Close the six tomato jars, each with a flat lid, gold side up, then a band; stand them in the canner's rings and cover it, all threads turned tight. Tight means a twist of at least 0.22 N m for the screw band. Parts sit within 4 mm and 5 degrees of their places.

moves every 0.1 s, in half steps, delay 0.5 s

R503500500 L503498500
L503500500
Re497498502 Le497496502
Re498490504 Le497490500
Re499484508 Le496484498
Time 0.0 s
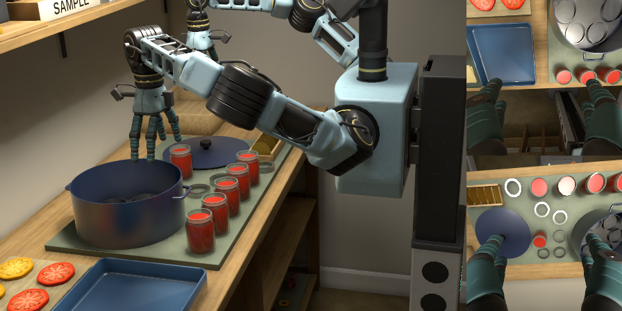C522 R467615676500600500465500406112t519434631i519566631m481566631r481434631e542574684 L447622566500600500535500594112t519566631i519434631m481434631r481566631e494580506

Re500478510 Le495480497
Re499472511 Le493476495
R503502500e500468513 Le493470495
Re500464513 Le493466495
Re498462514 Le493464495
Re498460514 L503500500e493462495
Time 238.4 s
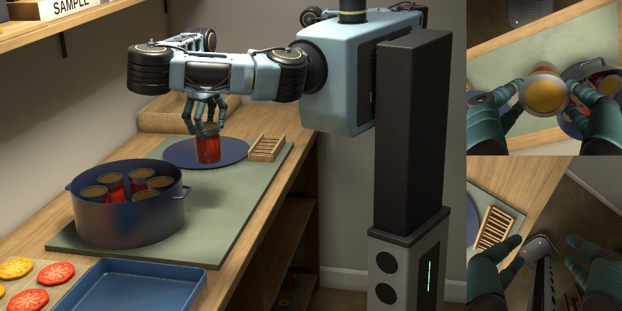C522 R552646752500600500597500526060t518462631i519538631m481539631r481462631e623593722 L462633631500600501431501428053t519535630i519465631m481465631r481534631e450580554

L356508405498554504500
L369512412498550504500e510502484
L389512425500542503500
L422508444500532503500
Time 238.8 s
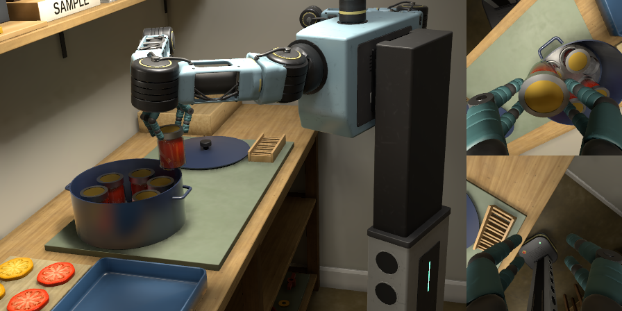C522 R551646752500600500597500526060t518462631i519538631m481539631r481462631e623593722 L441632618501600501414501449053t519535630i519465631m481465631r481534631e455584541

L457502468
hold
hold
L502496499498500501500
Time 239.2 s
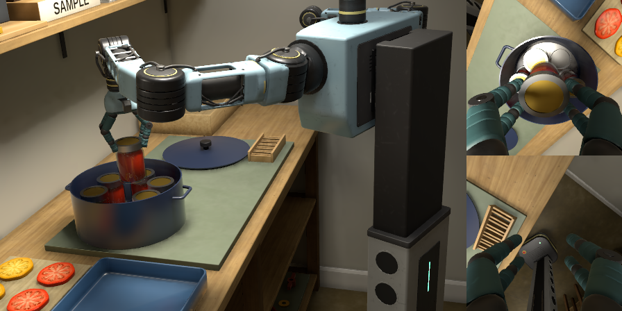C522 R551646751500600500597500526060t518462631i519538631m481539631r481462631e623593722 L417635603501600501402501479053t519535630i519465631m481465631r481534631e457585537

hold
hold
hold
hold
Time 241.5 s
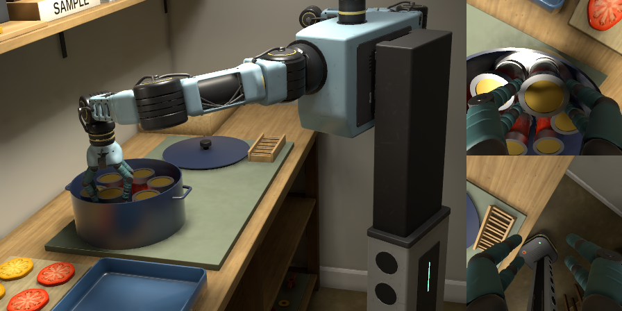C522 R551646752500600500597500526060t518462631i519538631m481539631r481462631e623593722 L411665599500600501401500487053t519535630i519465631m481465631r481534631e456591539

Li501541485m501540485r501461486
Li501541485m501540485r501461486
Rt500510500i500490500m500489500r500510500 L503500500t500487498i501522495m501522495r501479495
Rt500507499i500490499m500490499r500510499 Lt500501500i500500499m500501500r500500499
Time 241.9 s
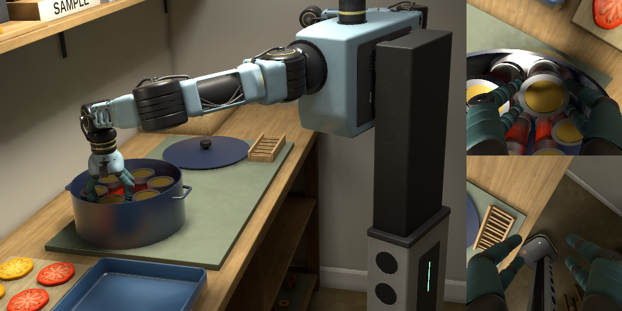C522 R551646752500600500597500526060t518462631i519538631m481539631r481462631e623593722 L411668599500600501401500487054t519535631i519465631m481465631r481534631e456591539

Rt500504500i500496500m500496500r500504500 Lt500502500i500498500m500498500r500502500
Rt500504500i500495500m500495500r500505500 Lt500503500i500497500m500497500r500503500
Rt500510499i500486498m500486498r500513498
Rt500504500i500497500m500497500r500503500
Rt500509498i500486497m500486497r500514497
Rt500497501i500504501m500504501r500496501
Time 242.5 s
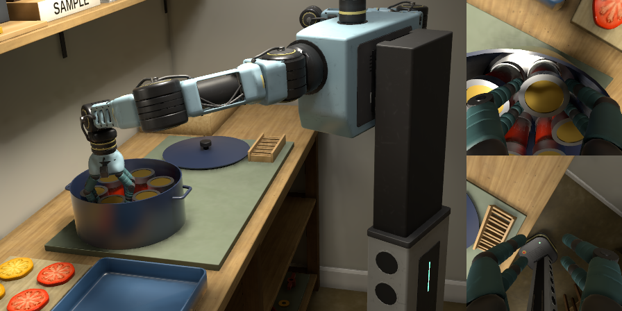C522 R551646752500600500597500526046t518469631i519531631m481531631r481469630e623593722 L411668599500600501401500487058t519537631i519463631m481463631r481536631e456591540

Ri500504501
Rt500495501
hold
Ri500502500m500502500
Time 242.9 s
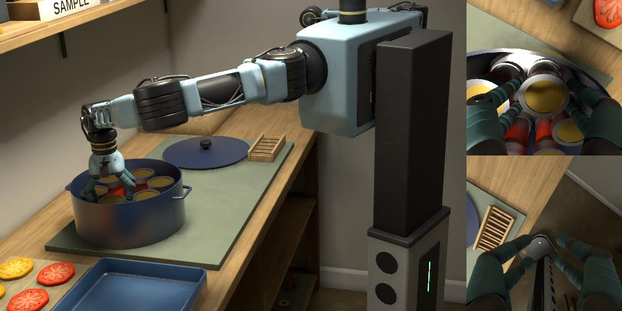C522 R551646752500600500597500526033t518475630i519524630m481524630r481476630e623593722 L411668599500600501401500487061t519538631i519461631m481462631r481538631e456592540

R513504513 L502478499
R533512538 L503444500e501484494
R559522568 L511404507500498500500e504478489
R581532596 L524372517498494501500e508472491
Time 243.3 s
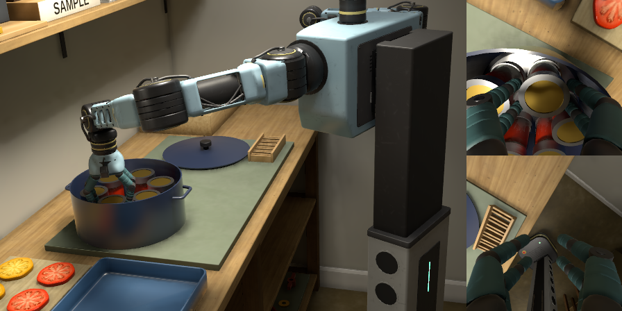C522 R551646752500600500597500526039t518472631i519527631m481527631r481473631e623593722 L411668599500600501401500487061t519538631i519461631m481462631r481538631e456592540

R596540615 L542380530497492500500r500501500
R604542624 L557418546497488500500
R596540615 L554462546499488498500
R583532598 L536488530
R559522568 L517498512
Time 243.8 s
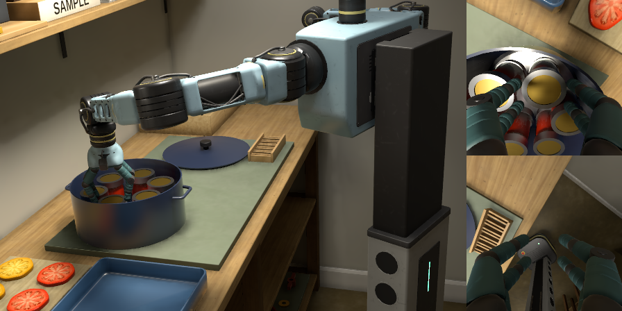C522 R558649760500600500597500526040t518472631i519528631m481528631r481472631e625593721 L412656600500600501401500486061t519538631i519461631m481461631r481538631e457589538

R534510537
hold
hold
hold
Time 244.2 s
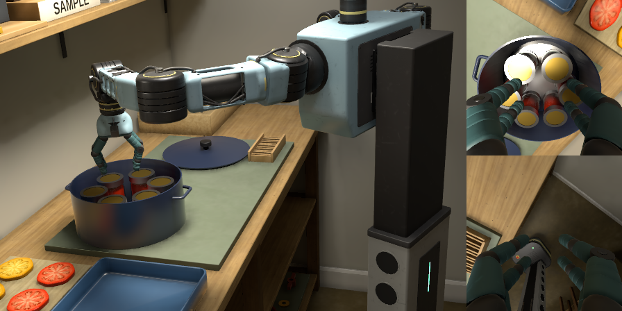C522 R574656780499600499597501526040t518472631i519528631m481528631r481472631e624594722 L420646607499600500402499480061t519538631i519461631m481461631r481538631e456587539

hold
hold
hold
hold
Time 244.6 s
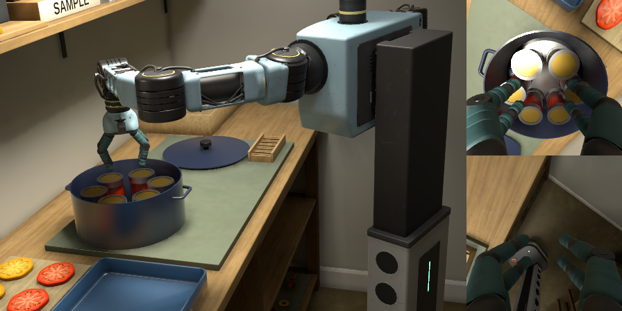C522 R578657784500600500597500526040t518472631i519528631m481528631r481472631e623595722 L421646607500600500402500480061t519538631i519461631m481461631r481538631e456587539

L500500497
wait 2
B500501503
B500503512
B499505525
B499508538
B499511550
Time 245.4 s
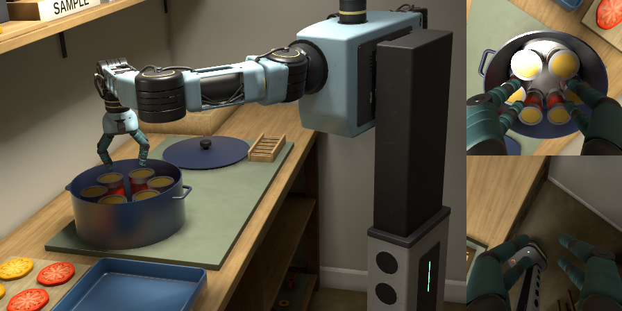C522 R578657784500600500597500526040t518472631i519528631m481528631r481472631e623595722 L421646607500600500402500480061t519538631i519461631m481461631r481538631e456587539

B499514561
R499498496 B498515569
B497516575
B497517578
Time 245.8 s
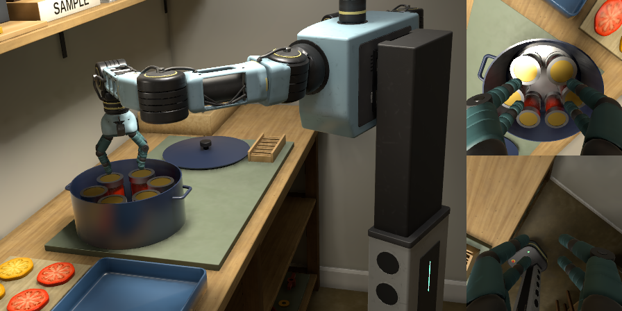C522 R569658784500600500595500530040t518472631i519528631m481528631r481472631e614595724 L420646600500600500403500475061t519538631i519461631m481461631r481538631e459587530

B497518579
B498517577
B498516573
B498514567
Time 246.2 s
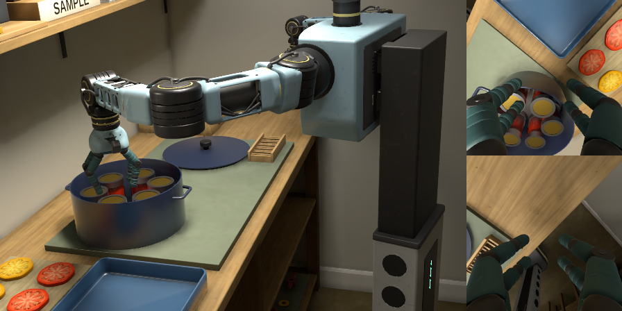C522 R533658776500600500588500547040t518472631i519528631m481528631r481472631e587595725 L420646568500600500409500458061t519538631i519461631m481461631r481538631e472587505

B498513558
B499510547
B499508535
B499505522
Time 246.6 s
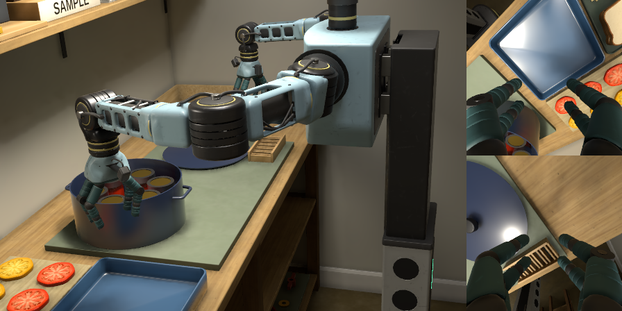C522 R492657757500600500576500565040t518472631i519528631m481528631r481472631e556595720 L428646529500600500421500439061t519538631i519461631m481461631r481538631e493587480

hold
hold
hold
hold
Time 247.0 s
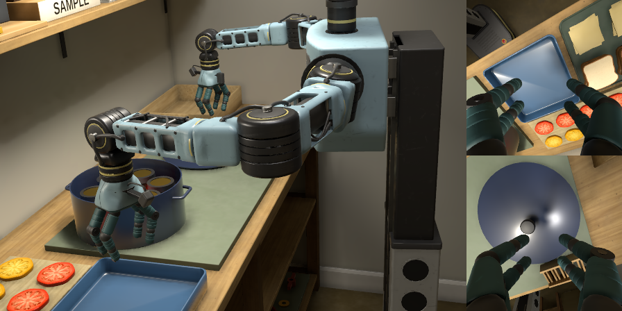C522 R466657738500600500564500577040t518472631i519528631m481528631r481472631e537595713 L439646503500600500432500427061t519538631i519461631m481461631r481538631e509587467

hold
hold
R502524496
R502552496
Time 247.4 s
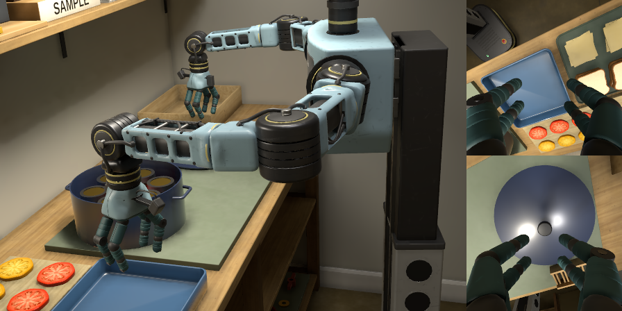C522 R462657735500600500562500578040t518472631i519528631m481528631r481472631e535595712 L441646499500600500434500425061t519538631i519461631m481461631r481538631e510587465

R502584496
R502600496
R502598496
R503586498
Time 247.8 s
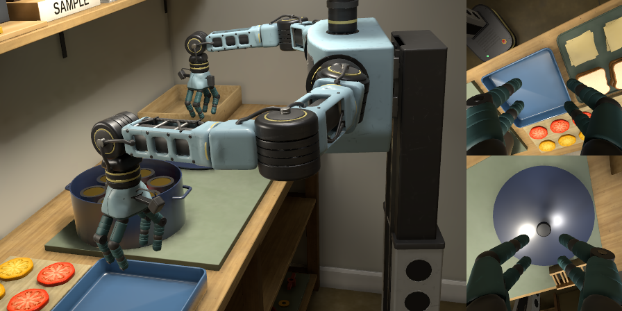C522 R462658735500600500562500578040t518472631i519528631m481528631r481472631e535595712 L441646499500600500434500425061t519538631i519461631m481461631r481538631e510587465

R503564498
R503546498
R502526499
R503512500
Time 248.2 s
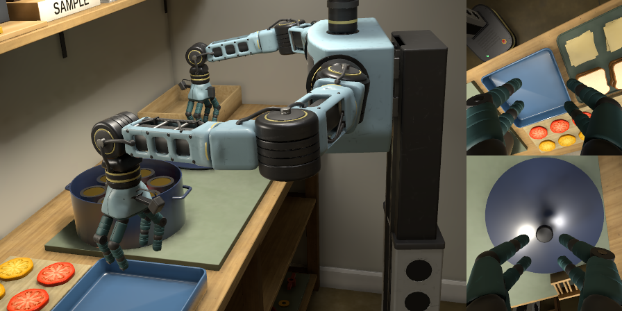C522 R462671735500600500562500578040t518472631i519528631m481528631r481472631e532599711 L441646499500600500434500425061t519538631i519461631m481461631r481538631e510587465

hold
hold
hold
Rt500506500i500494500m500494500r500506500
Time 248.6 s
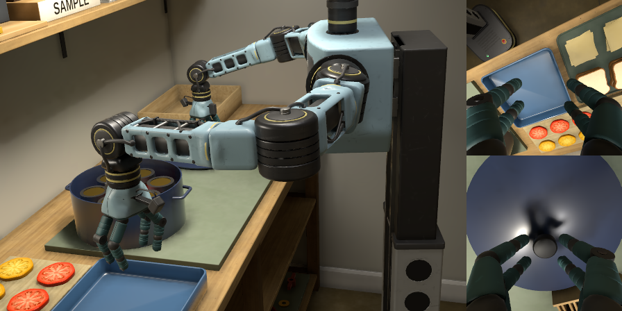C522 R462682735500600500562500578040t518472631i519528631m481528631r481472631e530602710 L441646499500600500434500425061t519538631i519461631m481461631r481538631e510587465

Rt500512500i500488500m500488500r500512500
Rt500512500i500488500m500488500
Rt500511500i500488500m500488500r500512500
Rt500508497i500488496m500488496r500512496
Rt500516492i500475487m500476487r500524488
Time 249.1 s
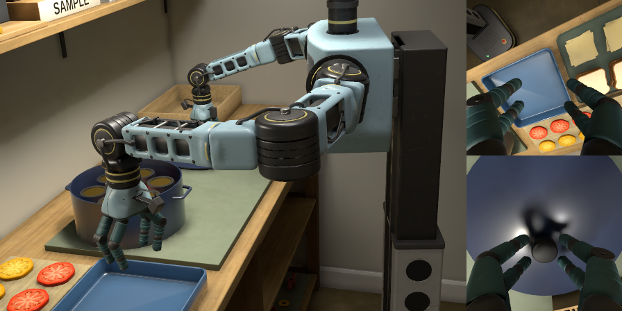C522 R462683735500600500562500578038t518473631i519527631m481527631r481473631e530603709 L441646499500600500434500425061t519538631i519461631m481461631r481538631e510587465

Rt500522488i500467480m500468481r500530482
Rm500471483r500528483
Rt499522488i500466479m500472483r500527483
Rt499524486i500463474m500470480r500530480
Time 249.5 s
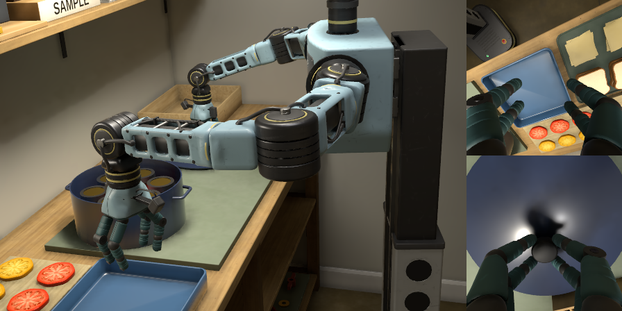C522 R462683735500600500562500578018t518483632i519517632m481516632r481484631e530603709 L441646499500600500434500425061t519538631i519461631m481461631r481538631e510587465

Rt499527484i500459470m500467476r500533476
Rt499528483i500458468m500465474r500535474
Rt498522488i500464476m500469479r500531479
Rt498517492i500470482m500475484r500526484
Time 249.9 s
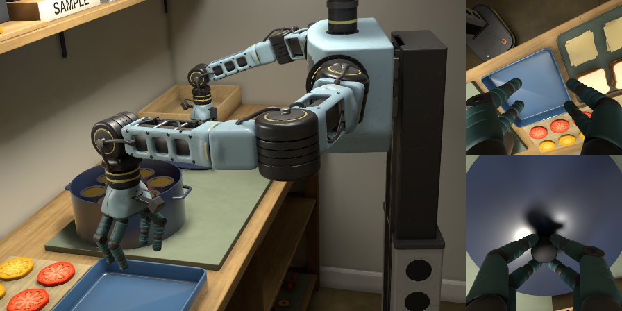C522 R462683735500600500562500578013t520486630i519515630m481510629r481489629e530603709 L441646499500600500434500425061t519538631i519461631m481461631r481538631e510587465

hold
hold
R500490497
R501462494
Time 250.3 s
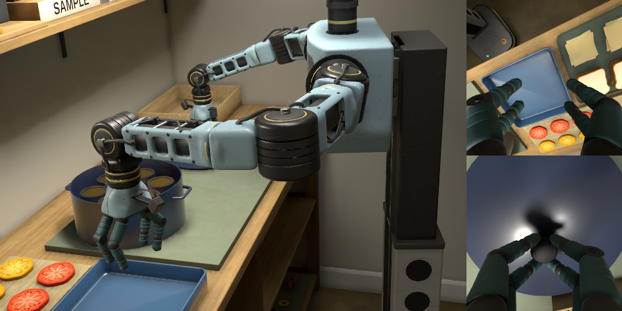C522 R462683735500600500562500578011t521488628i519515630m481510628r481489629e530603709 L441646499500600500434500425061t519538631i519461631m481461631r481538631e510587465

R497426487
R490390465
R480368439t497519490i500467479m500473482r500528482
R469370407t497521488i500464475m500469478r500531478
R458386383t497524486i500460471m500466474r500535474
R450408363t498525485i500459469m500464472r500536472
R446426354
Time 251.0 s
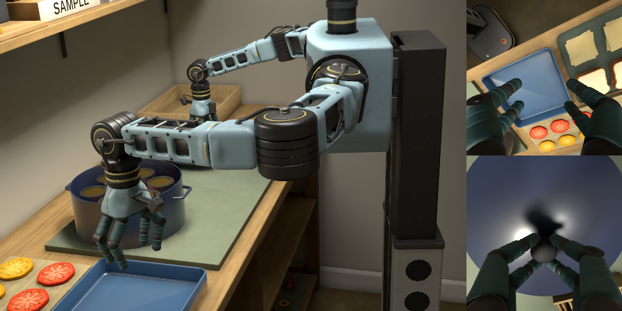C522 R461675733500600500562500578011t521488628i519515630m481510628r481489629e532600711 L441646500500600500434500425061t519538631i519461631m481461631r481538631e510587465

R444444345e436496477
R443456341e427502469
R443468338e414504459
R443478338
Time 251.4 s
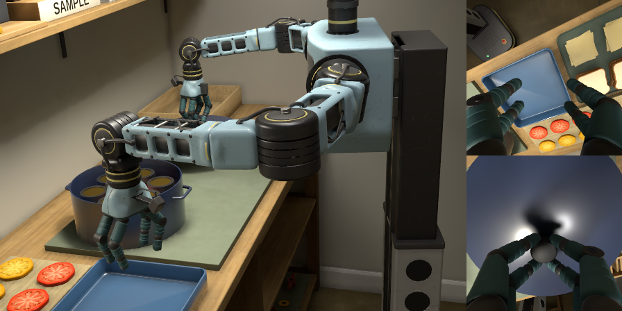C522 R454655714500600500562500578010t521488628i519514630m481510628r481489629e532596711 L441646499500600500434500425061t519538631i519461631m481461631r481538631e510587465

R443486338
R443490338
R443492338
R443494338
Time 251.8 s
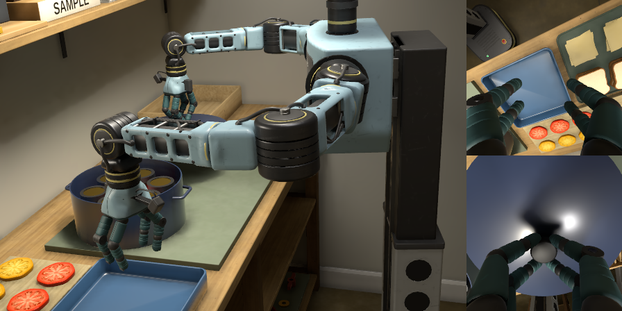C522 R445649692500600501562500578010t521488628i519514630m481509628r481489629e521596707 L441646499500600500434500425061t519538631i519461631m481461631r481538631e510587465

R444494340
R444496340
R443494341
R445496344
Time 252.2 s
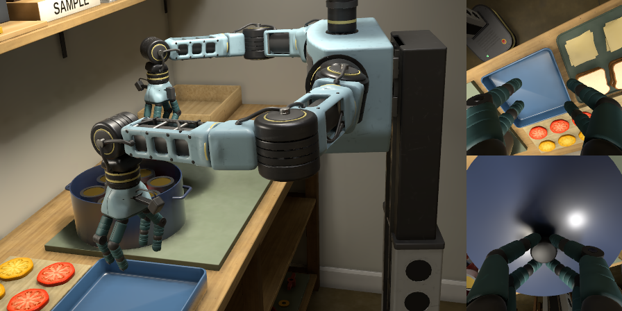C522 R435647666500600500562499578010t521488628i519514630m481509628r481489629e505598696 L441646499500600500434500425061t519538631i519461631m481461631r481538631e510587465

R453496364
R464496393
R479494435
R492494471
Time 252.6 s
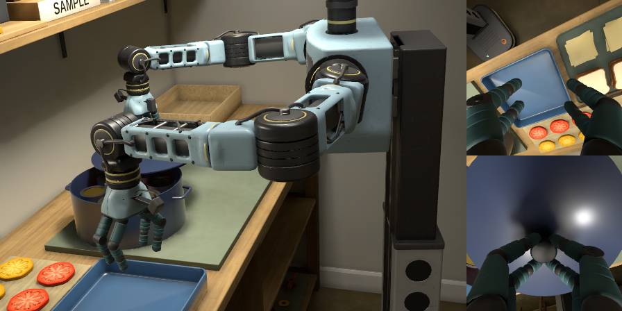C522 R424647636501600500562499578010t521488628i519514630m481509628r481489629e491598678 L441646499500600500434500425061t519538631i519461631m481461631r481538631e511587465

hold
hold
hold
hold
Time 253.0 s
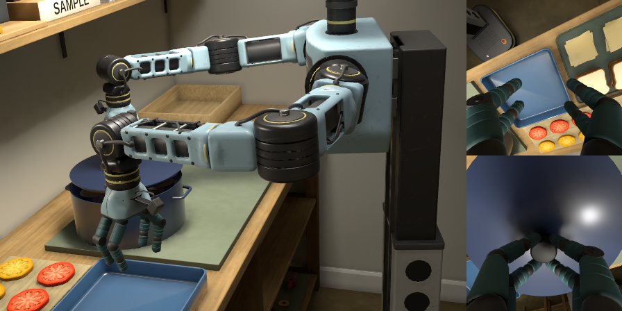C522 R418647620501600501562499578010t521488628i519514630m481509628r481489629e484596659 L441647499500600500434500425061t519538631i519461631m481461631r481538631e511587465

hold
hold
R504496505
hold
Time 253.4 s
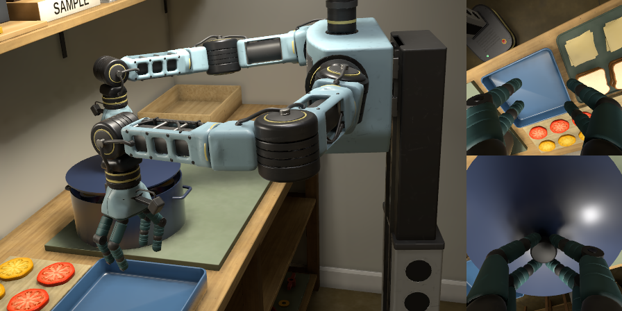C522 R417647619500600500562500578010t521488628i519514630m481509628r481489629e483596658 L441646499500600500434500425061t519538631i519461631m481461631r481538631e511587465

hold
hold
hold
R505514503
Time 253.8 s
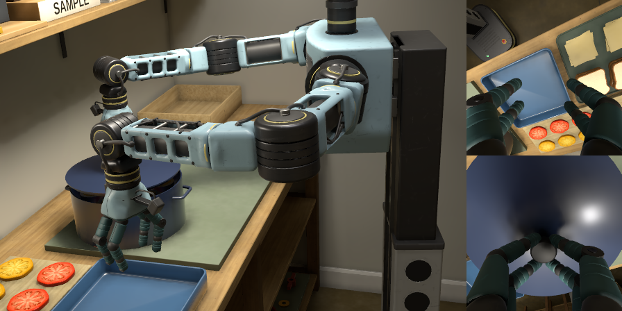C522 R417647619500600500562500578010t521488628i519514630m481509628r481489629e483596658 L441646499500600500434500425061t519538631i519461631m481461631r481538631e511587465

R508532504
R507538505
R505528503
R505514503
hold
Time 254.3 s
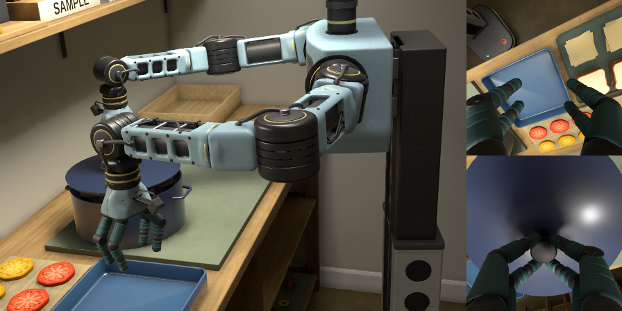C522 R417649619500600500562500578010t521488628i519514630m481509628r481489629e483597658 L441646499500600500434500425061t519538631i519461631m481461631r481538631e511587465

R504498502
hold
hold
hold
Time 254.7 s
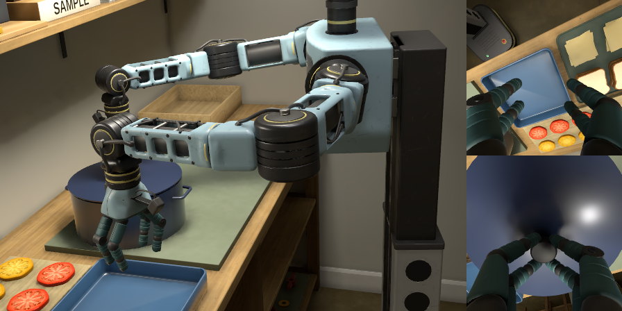C522 R417654619500600500562500578010t521488628i519514630m481509628r481489629e484599659 L441646499500600500434500425061t519538631i519461631m481461631r481538631e511587465

R504498502t498520489i500464475m500470478r500532478
Rt497499500i500488494m500494496r500507496
Rt497472504i500523502m500528504r500473504
Rt497462503i500536501m500541503r500460503
Rt498460500i500541500m500547501r500455501
Rt499479499i500527499m500528499r500472499
Rt500494499i500510499m500511498r500490498
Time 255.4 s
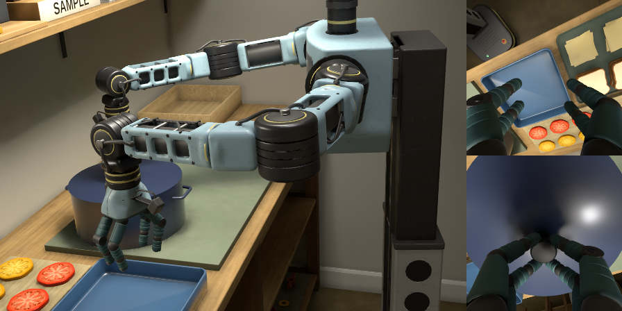C522 R417654619500600500562500578010t521488628i519514630m481509628r481489629e484599659 L441646499500600500434500425061t519538631i519461631m481461631r481538631e511587465

Rt500502500m500500499
Ri500498500m500498500r500502500
hold
hold
